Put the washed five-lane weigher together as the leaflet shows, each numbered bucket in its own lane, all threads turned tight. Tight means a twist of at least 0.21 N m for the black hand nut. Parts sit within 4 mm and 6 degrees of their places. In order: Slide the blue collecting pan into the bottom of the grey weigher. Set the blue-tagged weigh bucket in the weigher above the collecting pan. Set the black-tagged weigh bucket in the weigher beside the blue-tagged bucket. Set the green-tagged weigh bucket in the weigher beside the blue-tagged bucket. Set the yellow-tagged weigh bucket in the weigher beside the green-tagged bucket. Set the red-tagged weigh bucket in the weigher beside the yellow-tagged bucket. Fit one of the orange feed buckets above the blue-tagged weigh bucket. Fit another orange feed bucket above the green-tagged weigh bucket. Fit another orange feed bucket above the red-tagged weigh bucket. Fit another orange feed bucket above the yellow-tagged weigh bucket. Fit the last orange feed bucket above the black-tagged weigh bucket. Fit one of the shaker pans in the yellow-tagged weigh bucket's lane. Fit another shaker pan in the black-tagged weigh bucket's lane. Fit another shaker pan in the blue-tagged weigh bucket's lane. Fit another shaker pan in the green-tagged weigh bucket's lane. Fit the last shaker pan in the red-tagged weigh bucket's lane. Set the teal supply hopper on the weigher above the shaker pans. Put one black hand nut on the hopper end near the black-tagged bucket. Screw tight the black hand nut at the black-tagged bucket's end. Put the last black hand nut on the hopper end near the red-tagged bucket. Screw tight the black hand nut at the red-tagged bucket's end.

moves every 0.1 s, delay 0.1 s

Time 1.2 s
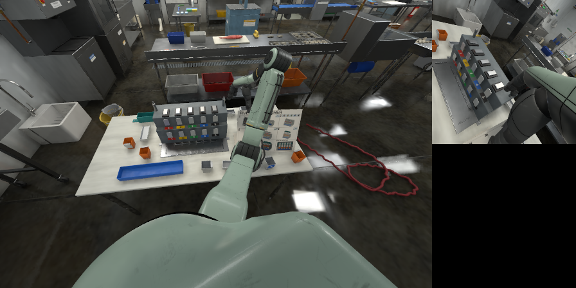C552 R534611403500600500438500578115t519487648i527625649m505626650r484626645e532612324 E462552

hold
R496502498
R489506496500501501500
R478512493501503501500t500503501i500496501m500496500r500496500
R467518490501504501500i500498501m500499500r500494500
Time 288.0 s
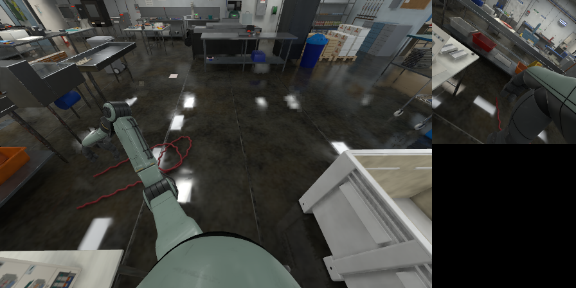C545 R380626356492599494400491496078t519508648i530605650m508605650r487548579e457624308 E503545

B565504560
B566504561
B567505562
B567505562
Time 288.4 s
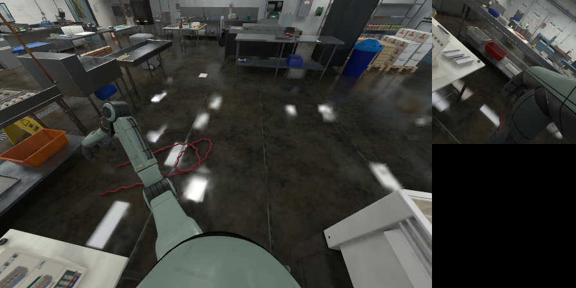C545 R380626356492599494400491496078t519508648i530605650m508605650r487548579e457624308 E503545

B567505561
B567504560
B567504561
B566505562
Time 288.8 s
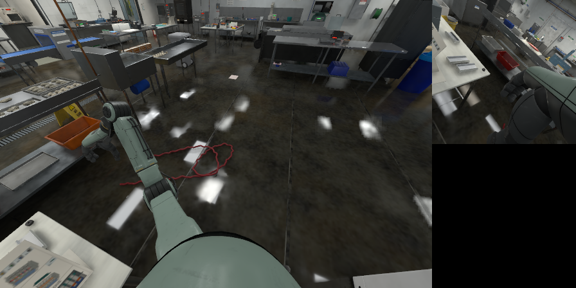C545 R380626356492600494400492496078t519508648i530605650m508605650r487548579e457624308 E503545

R499500499 B566505563
B566504559
B564504558
B563504559
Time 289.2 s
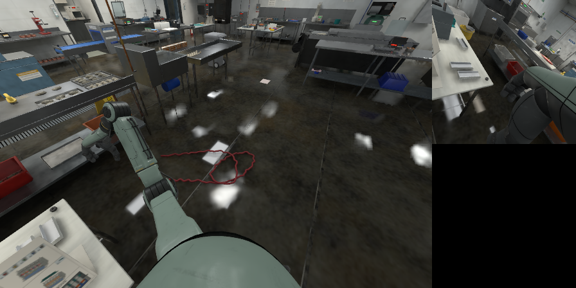C545 R380626356492600494400492496078t519508648i530605650m508605650r487548579e457624308 E503545

B562504557
B560504555
B558504554
B557504551
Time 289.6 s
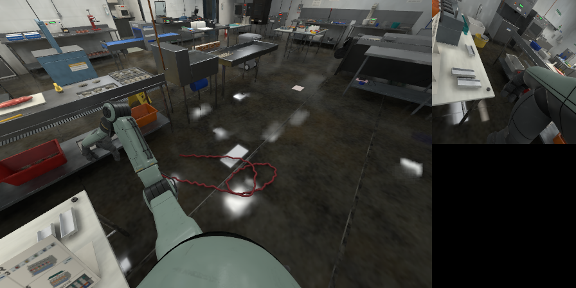C545 R380626356492599494400491496078t519508648i530605650m508605650r487548579e457624308 E503545

B555503548
B552503545
B550503544
B547502541
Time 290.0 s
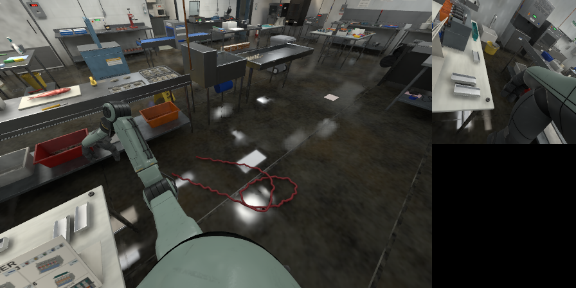C545 R380626356492599494400491496078t519508648i530605650m508605650r487548579e457624308 E503545

R500500500 B545502537
B542502536
B539501533
B536501529
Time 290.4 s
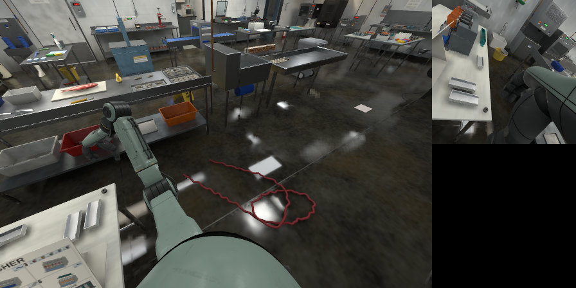C545 R380627356492599494400491496078t519508648i530605650m508605650r487548579e457624308 E503545

B533501528
B530501525
B526501521
B523500518
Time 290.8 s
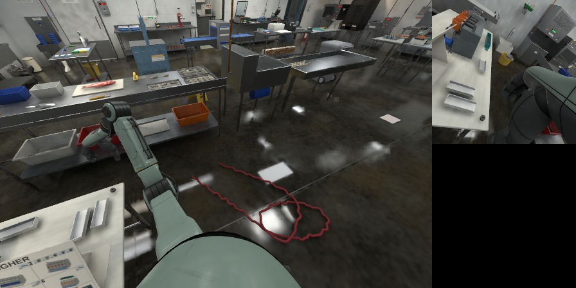C545 R380627356492600494400492496078t519508648i530605650m508605650r487548579e457624309 E503545

R501499500 B519500515
B516500513
B512500511
B509500509
